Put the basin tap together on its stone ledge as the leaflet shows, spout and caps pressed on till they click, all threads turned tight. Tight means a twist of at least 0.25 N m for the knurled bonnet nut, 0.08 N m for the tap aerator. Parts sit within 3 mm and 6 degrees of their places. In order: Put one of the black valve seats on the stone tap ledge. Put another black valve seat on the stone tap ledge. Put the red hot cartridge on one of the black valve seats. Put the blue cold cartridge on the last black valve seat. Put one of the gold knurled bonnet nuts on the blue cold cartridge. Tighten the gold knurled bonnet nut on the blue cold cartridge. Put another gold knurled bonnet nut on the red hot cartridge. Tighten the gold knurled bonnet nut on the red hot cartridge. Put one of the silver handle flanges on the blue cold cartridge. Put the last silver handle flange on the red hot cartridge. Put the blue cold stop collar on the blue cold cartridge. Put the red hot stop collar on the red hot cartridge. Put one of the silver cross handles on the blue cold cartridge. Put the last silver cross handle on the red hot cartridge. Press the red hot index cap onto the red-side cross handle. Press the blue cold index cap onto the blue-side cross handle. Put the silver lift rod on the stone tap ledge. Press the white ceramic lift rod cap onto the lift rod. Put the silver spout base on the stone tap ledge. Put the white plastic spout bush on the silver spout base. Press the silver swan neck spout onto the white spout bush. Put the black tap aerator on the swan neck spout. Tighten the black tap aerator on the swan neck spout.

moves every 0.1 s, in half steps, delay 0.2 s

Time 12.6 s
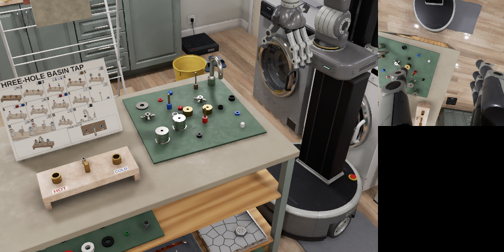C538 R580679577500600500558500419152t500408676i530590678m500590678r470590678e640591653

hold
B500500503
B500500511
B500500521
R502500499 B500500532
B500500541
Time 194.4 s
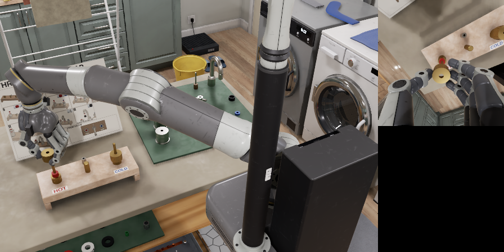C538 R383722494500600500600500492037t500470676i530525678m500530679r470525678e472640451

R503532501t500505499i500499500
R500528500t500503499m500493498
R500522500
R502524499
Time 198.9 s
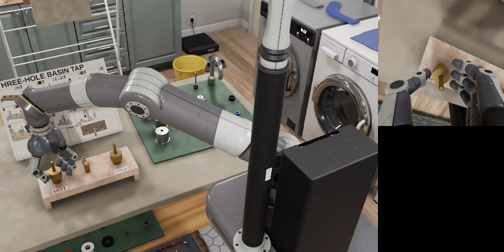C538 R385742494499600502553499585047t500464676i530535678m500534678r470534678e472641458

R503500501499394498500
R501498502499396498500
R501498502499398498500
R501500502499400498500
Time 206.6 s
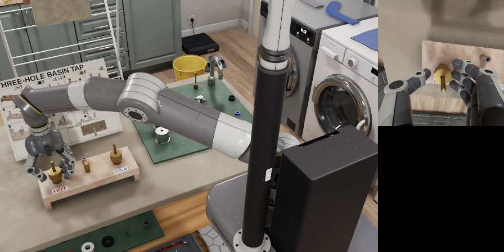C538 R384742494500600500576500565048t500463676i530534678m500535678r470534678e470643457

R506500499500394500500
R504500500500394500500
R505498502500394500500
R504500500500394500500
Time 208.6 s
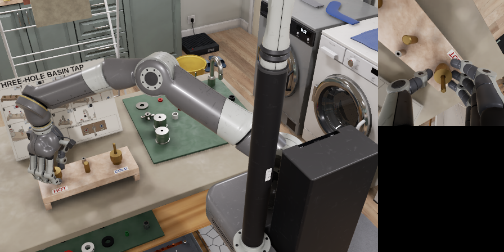C538 R385742495500600500470500405037t500472674i530529677m500533678r470528677e477642480

Rt500524490i500490497m500476494r500489497
Rt500522491i500493499m500474494
Rt500522491i500494499m500473493r500494499
R500498496i500497500m500472493
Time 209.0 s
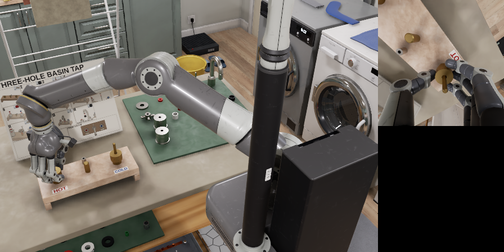C538 R385742496500600500471500404034t500478673i530515673m500535678r470515673e478642480

Rt500519493i500499501r500500501
R500498496500518500500t500517494i500502501m500475494r500502501
R502498495500544500500t500515495m500479496r500503502
R502500495502570499500t500513496i500504501m500480496r500504502
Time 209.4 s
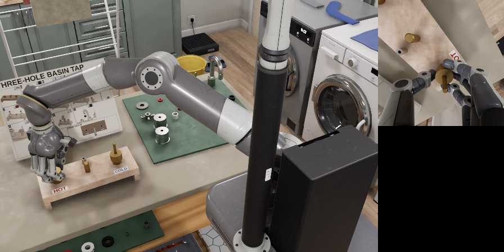C538 R385742496500600500466500406034t500478674i530512674m500535678r470512673e478642480

R502500495502590499500t500510497i500504502m500482497r500504502
R501500493500600500500t500507498i500505502m500483497r500504502
R501502493500604500500t500507498m500484497r500504501
R500502496500604500500t500506498i500504501m500486497r500504501
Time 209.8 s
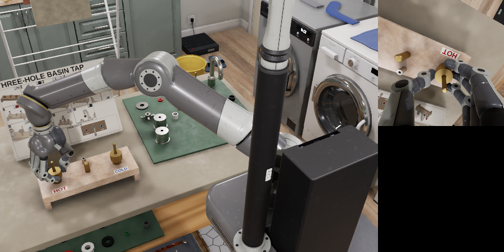C538 R386742495500600500417500444035t500476675i530517675m500534679r470516676e477641477

R500502496500604500500t500506498
R500502496500602500500t500506498m500486497r500502500
R498502496500602500500t500508497
R498502496500602500500t500509497i500499500m500485496r500499500
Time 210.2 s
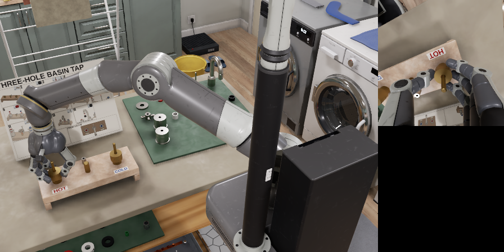C538 R386742494500600500402500520035t500474675i530520676m500533679r470520677e476640471

R498502496500604500500t500511496m500485496
R496502497500606500500t500512496i500498499m500484496r500498499
R496502497500606500500t500511496
R496502500500606500500t500512497i500498500r500498500
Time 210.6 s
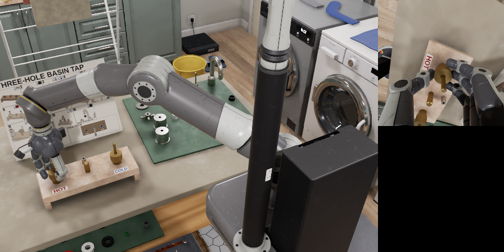C538 R385742494500600500447500585035t500475675i530519676m500533679r470519676e474640466

R496502500500608500500m500483496r500499500
R496502502500606500500
R496502502500606500500t500511497m500484496
R497502504500606500500t500509497i500501500m500485496r500501500
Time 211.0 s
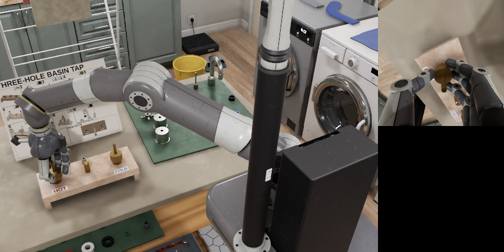C538 R385742493500600500516500599035t500475675i530518676m500533679r470517676e473641462

R497502504500606500500t500507498i500502501m500486497r500502501
R498502505502608499500t500506498i500503501
R498502505502608499500m500487497r500502501
R498502505500606500500t500506498
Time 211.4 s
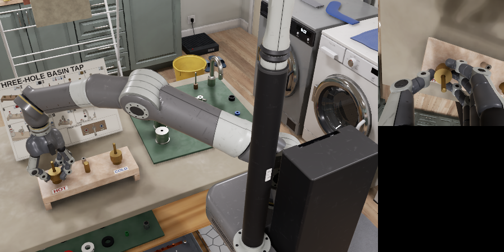C538 R384742494500600500589500546035t500474675i530519677m500533679r470519677e470644455

R501502506500606500500m500486497
R501502506500600500500e488518473
R500502504500584500500t500507498
R502502504500562500500
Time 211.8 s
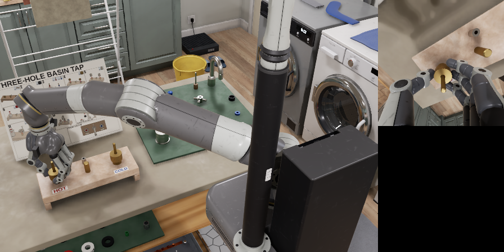C538 R384742495500600500595500468035t500474675i530520677m500533679r470520677e468647450

R502502504500532500500
R501502502
hold
hold
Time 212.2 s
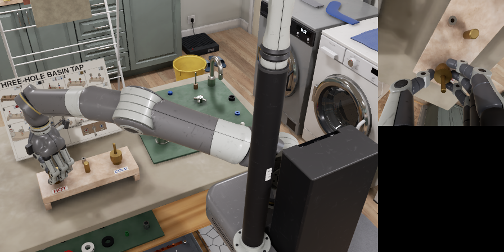C538 R384742495500600500582500442035t500474675i530520677m500533679r470520677e467648448

Rt500505499m500491498
Rt500501500m500498500
Rt500499500i500501500m500501500r500501500
Rt500497500i500503500m500502500r500503500
Rt500496500i500504500m500503500r500504500
Rt500494500i500508500m500505499r500508500
Rt500494500i500509501m500504499r500510501
Rt500495500i500508501m500499499
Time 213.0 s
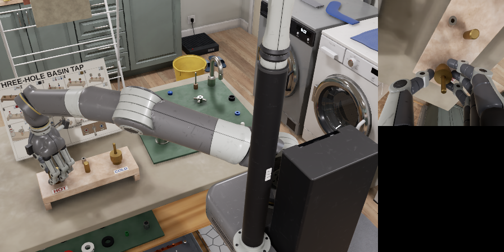C538 R384743495500600500582500443042t500471676i530523677m500536680r470523677e467649448

Rm500495499r500505501
Rr500503500
R500498500500492500500t500498500i500503500m500498500r500503500
R499500498500468500500t500498500
